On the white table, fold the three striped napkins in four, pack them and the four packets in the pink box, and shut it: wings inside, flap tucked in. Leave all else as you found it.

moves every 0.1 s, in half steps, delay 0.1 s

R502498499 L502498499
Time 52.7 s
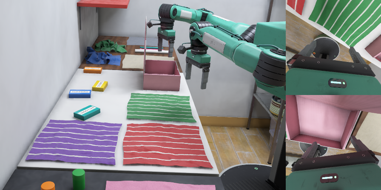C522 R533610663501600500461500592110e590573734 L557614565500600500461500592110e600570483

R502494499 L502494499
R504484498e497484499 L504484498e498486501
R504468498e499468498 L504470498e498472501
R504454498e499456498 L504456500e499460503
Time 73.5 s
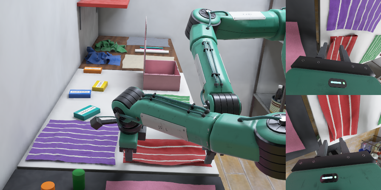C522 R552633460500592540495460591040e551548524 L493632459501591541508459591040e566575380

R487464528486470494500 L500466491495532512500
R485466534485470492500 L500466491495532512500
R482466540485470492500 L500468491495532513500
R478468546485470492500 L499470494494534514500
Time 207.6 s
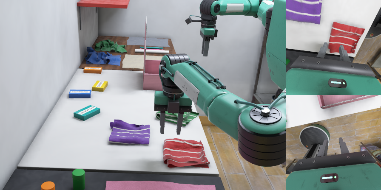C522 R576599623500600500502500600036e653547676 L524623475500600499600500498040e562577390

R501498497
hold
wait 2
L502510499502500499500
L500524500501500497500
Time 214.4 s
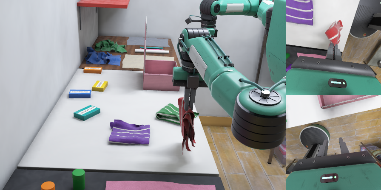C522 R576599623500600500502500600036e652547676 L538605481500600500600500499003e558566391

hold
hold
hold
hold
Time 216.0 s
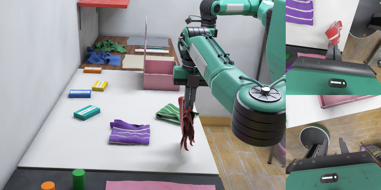C522 R576599623500600500502500600036e652547676 L538604481500600500600500499003e558566391

hold
hold
L503498501500496500500
L503496505500490500500
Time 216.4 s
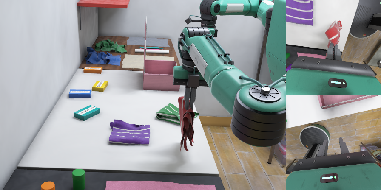C522 R576599623500600500502500600036e652547676 L538604481500600500600500499003e558566391

L504492509500486500500
L505490511500480500500
L507488514500474500500
L506488517500470500500
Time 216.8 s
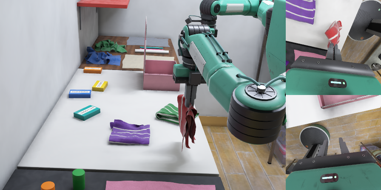C522 R576599623500600500502500600036e652547676 L539603484500600500599500514003e556566394

L506486517500468500500e486480516
L509486518500468500500e486464511
L509486518500468500500e486472513
L506488517500468500500
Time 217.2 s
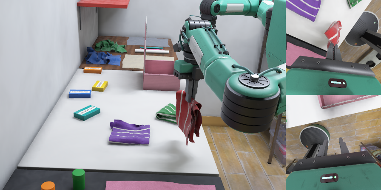C522 R576599623500600500502500600036e652547676 L540600488500600500593500538003e553561397

L506488517500468500500
L509488518500468500500
L509486518500468500500
L507486519500468500500
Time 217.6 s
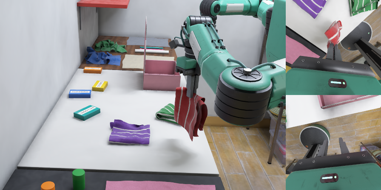C522 R576599623500600500502500600036e652547676 L541598492500600500583500556003e551560400

L506486517500468500500
L506486517500468500500e488474517
L509486518501468502500e489458514
L509486518503468501500e492468511
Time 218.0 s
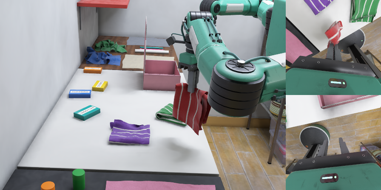C522 R576599623500600500502500600036e652547676 L542595496500600499567500574003e548557405

L508486516502468499500
L506488517500468500500
L507486519500468500500
L507486519500468500500
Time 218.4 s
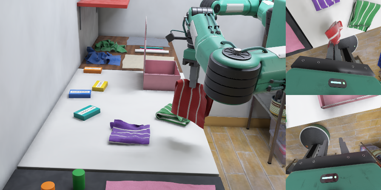C522 R576599623500600500502500600036e652547676 L543593500500600500547500588003e546553408

L508486516500468500500
L508488516500468500500
L508488516500468500500
L507486519500470500500
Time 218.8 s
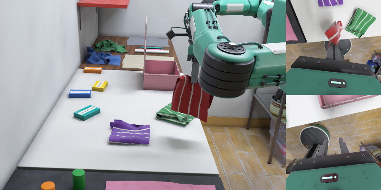C522 R576599623500600500502500600036e652547676 L544590504500600500524500597003e544551412

L505488515500474500500
L506490513500478500500
L506492508500482500500
L504494505501488502500
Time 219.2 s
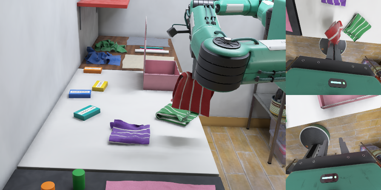C522 R576599623500600500502500600036e652547676 L545588508500600499506500600003e542549416

L503496501501494502500
hold
hold
hold
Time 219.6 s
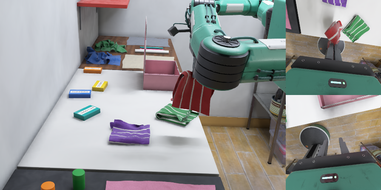C522 R576599623500600500502500600036e652547676 L546587508499600500502500600003e542548417

hold
hold
L503500496
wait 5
B501497500
B502490500
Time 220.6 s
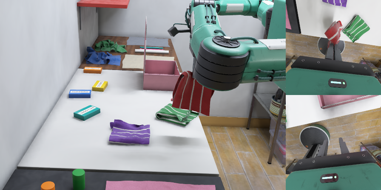C522 R576599623500600500502500600036e652547676 L546588508499600500502500600003e542549417

B505478500
B507467500
B509457501
L500498504499498498500 B511448501
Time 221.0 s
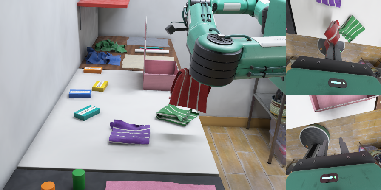C522 R573599636500600500501500600036e650547689 L543588521499600500502500600003e539549430

B513442501
L503498501500500500500 B514438500
B514436500
B514435500
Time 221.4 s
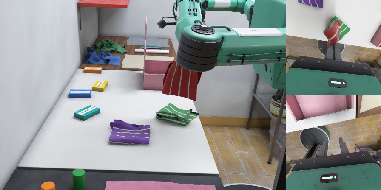C522 R568599659500600500501500600036e645547708 L538588544500600500501500600003e536549449

B513438501
B513442501
B511449500
B510457500
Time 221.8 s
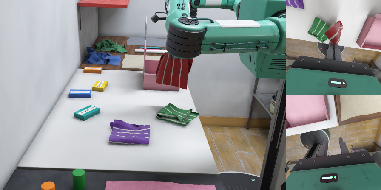C522 R563599685500600499501501600036e640547735 L533587571500600500501500600003e531549476

B507467500
B505477500
B502489500
hold
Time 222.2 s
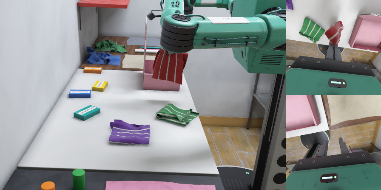C522 R560599698500600499501501600036e636547751 L530588584500600500501500600003e528549491

hold
B500500500
hold
hold
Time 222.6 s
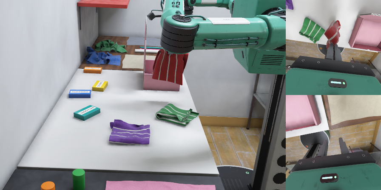C522 R560598697500600500501500600036e636547751 L531587583500600500501500600003e527549492

hold
hold
hold
hold
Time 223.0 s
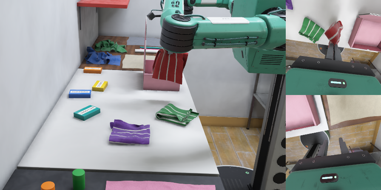C522 R560599698500600500501500600036e636547751 L530587583500600500501500600003e527549492

hold
hold
hold
hold
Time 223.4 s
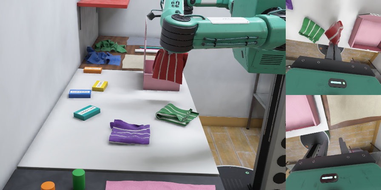C522 R560599698500600500501500600036e636547751 L530588583500600500501500600003e527549492

hold
hold
hold
hold
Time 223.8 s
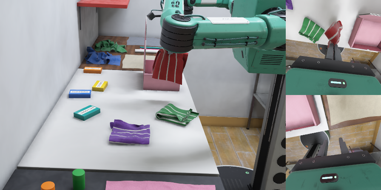C522 R560599698500600500501500600036e636547751 L530588583500600500501500600003e527549492

L501498506
L501496515
L500494527501500502500
L497492535
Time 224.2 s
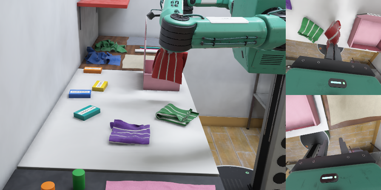C522 R560599698500600500501500600036e636547751 L530587587500600500501500600003e526548496

L495492545500500504500
L494492552500498504500
L494492556500498504500
L495494558
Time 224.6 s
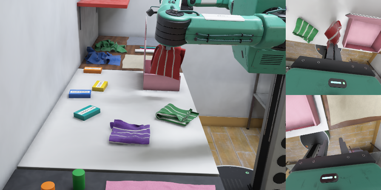C522 R560599698500600500501500600036e636547751 L529586598497600500500501600003e523546507

L497494557502500504500
L496494555503500505500
L496496555
L497498557502500504500
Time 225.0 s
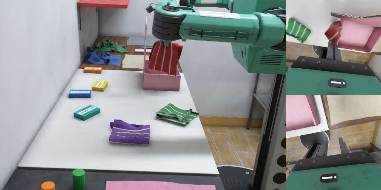C522 R560599698500600500501500600036e636547751 L527585611495600500500500600003e521545519

L499498558500500504500
L499498558
L499498556501498502500e502488559
L499500556
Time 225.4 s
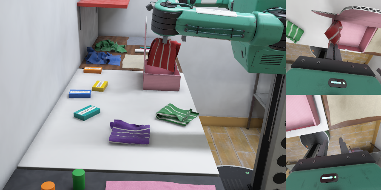C522 R560599698500600500501500600036e636547751 L527585622493600500500500600003e521544529

L500500555
L500502555
L500504555
L501504557
